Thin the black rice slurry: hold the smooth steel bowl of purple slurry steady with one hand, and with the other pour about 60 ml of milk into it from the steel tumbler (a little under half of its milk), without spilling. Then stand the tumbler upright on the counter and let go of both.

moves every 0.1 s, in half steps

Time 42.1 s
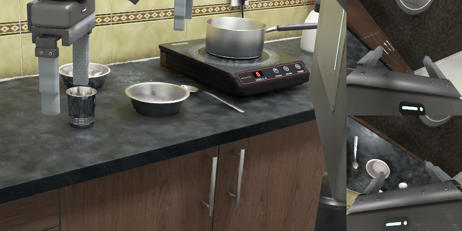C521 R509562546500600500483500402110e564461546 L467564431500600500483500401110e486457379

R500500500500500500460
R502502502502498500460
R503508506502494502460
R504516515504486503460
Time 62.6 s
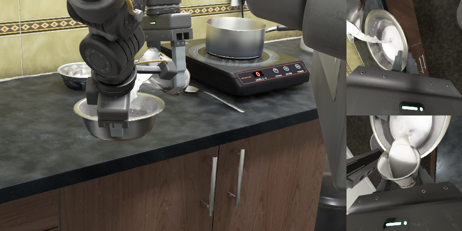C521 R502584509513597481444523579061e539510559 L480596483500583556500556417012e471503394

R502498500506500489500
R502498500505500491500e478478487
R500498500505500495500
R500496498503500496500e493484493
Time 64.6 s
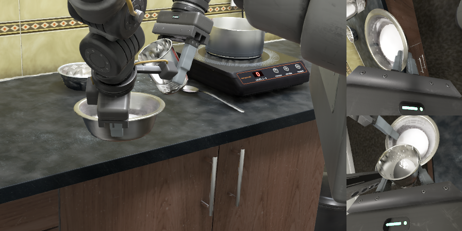C521 R500581507472587460436514575061e576517565 L480596483500583555500555417012e471503393

R497490495481500534500
R495492495483500532500
R495496495486500528500
R496498497489500521500
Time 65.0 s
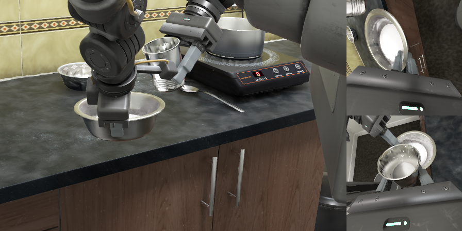C521 R499580507451571449433507574061e591521563 L480596484500583555500555417012e471503393

R498498500492500513500
hold
hold
hold
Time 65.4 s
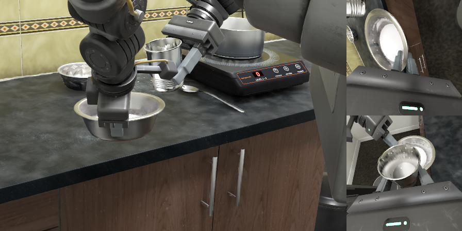C521 R498579507447566447433505574061e594522562 L480596484500583555500555417012e471503393

hold
hold
R503498496
hold
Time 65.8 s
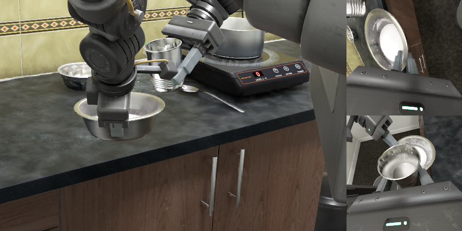C521 R498580507447566447432506574061e594522562 L480596484500583555500555417012e471503393

R501500496
hold
hold
hold
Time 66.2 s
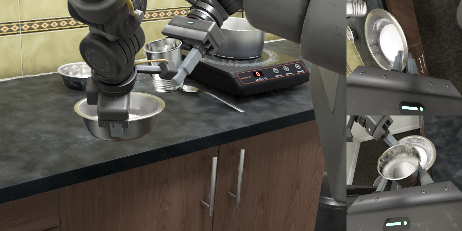C521 R498580506447566447432506574061e594522562 L480596484500583555500555417012e471503393

R495490507500502502500
R487484518500504502500
R475478533500506502500
R463478545499508504500
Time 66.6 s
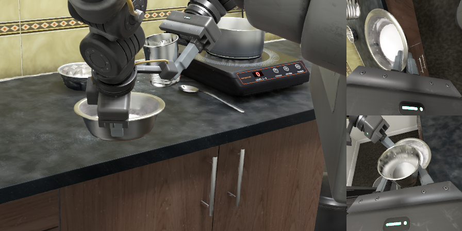C521 R496577510445566448434505575061e594522562 L480596483500583555500555417012e471503393

R451488560499512506500
R444504569497514508500
R441524575497514508500
R441540575499514508500
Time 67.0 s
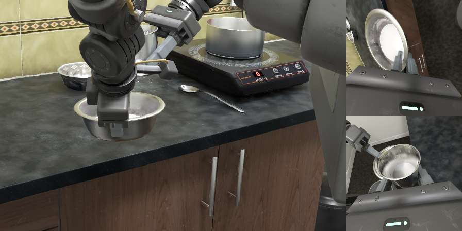C521 R485578523438562451441504580061e589521563 L480596483500583555500555417012e471503393

R443548575499514508500
R443550577499516508500
R443550577499516508500
R441552575499514506500
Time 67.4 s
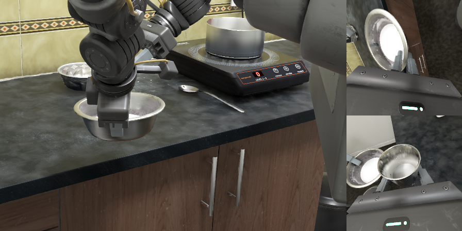C521 R473588539431558457449502586061e580521565 L480596484500583555500555417012e471503393

R441552575499514506500e431504504
R441550575499516508500e427510500
R441548579499516508500e432522495
R445552575499516508500e430536492
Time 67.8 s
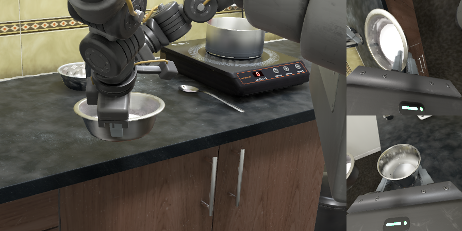C521 R460599555424554464457501590061e565524565 L480596483500583555500555417012e471503393

R448554569499514506500
R453556562499512506500
R463560547499510506500
R475564533499508504500
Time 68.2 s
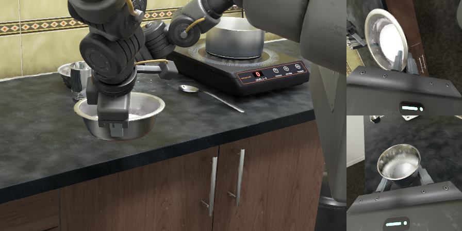C521 R451610568420551469464501593061e551534561 L480596484500583555500555417012e471503393

R488562516
R495558505
R500548500
R500536498
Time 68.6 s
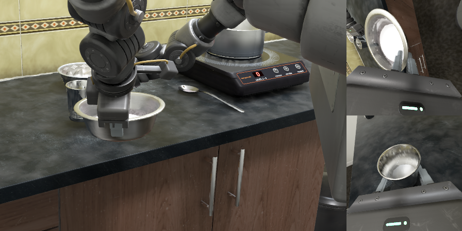C521 R449623571419550470466500594061e544546557 L480596484500583555500555417012e471503393

R500522498
R500512498500502500535
R500504498
hold
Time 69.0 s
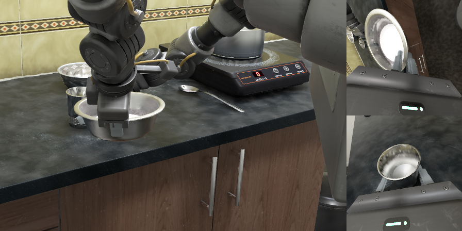C521 R449626571418550471467500594065e543549555 L480596483500583555500555417012e471503393

hold
hold
hold
hold
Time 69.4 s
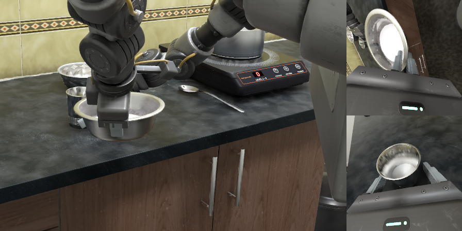C521 R449626571418550471467501594096e543549555 L480596484500583555500555417012e471503393

hold
hold
hold
R500498502
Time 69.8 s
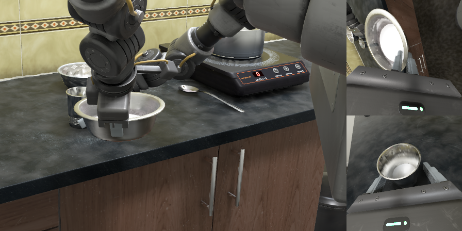C521 R449626570418550471467500594096e543549555 L480596483500583555500555417012e471503393

hold
hold
hold
R508492501
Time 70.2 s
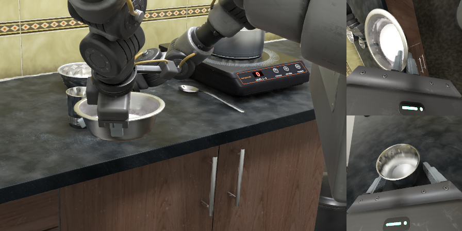C521 R449626571418550471467500594096e543549555 L480596483500583555500555417012e471503393

R518484504
R533472511
R546462515
R557454514
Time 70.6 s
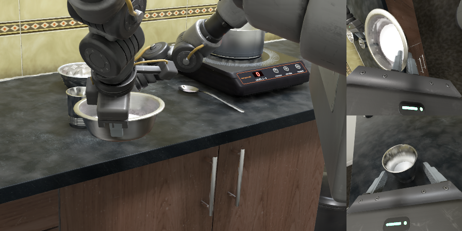C521 R455621573418550471467500594096e549543559 L480596484500583555500555417012e471503393

R559448510496502497460
R555450498493506491460
R549454483490510486460
R542462461484514482460
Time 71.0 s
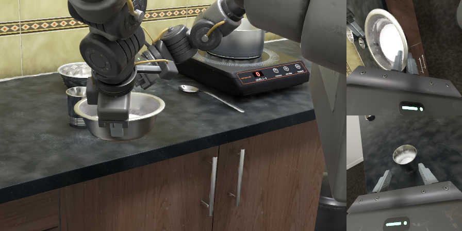C521 R464612574419552473470504595074e563531564 L480596484500583555500555417012e471503393

R537466449479516479474
R532468442477516475500
R532468442479518475500
R533470440480518473500
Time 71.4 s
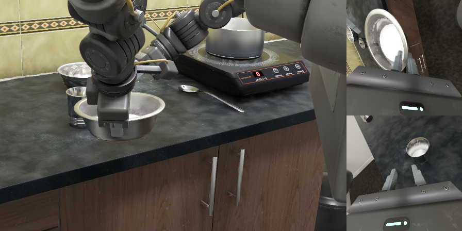C521 R473605562426562474486523596040e575524565 L480596483500583555500555417012e471503393

R533470438478518473500
R531470440477518475500
R531470440477520475500
R531470440478520473500
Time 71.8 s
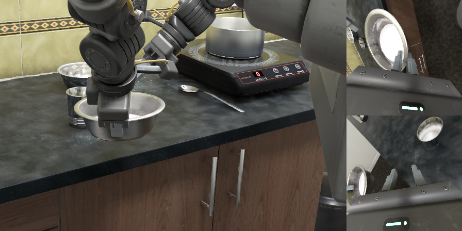C521 R480599549434571474505539592040e582521565 L480596483500583555500555417012e471503393

R533470440478518473500
R531470440477518475500
R531468438477520475500
R531468438477520475500
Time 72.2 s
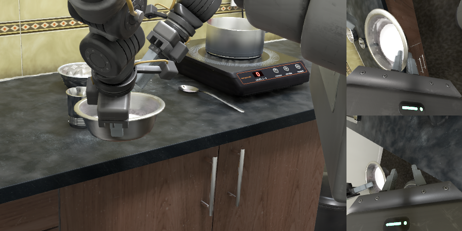C521 R486592537444577470526550582040e585520564 L480596484500583555500555417012e471503393

R533468438478518473500
R533468438478518473500
R531470438477518475500
R528472443479518477500
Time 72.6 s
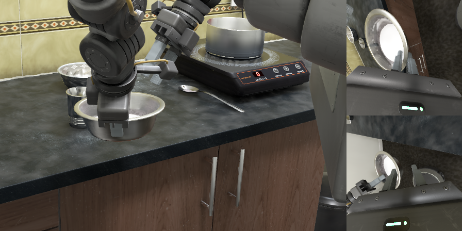C521 R493586525454582465546556569040e584519564 L480596483500583555500555417012e471503393

R525476451483514479500
R517482464488510486500
R510488475491506491500
R506494489
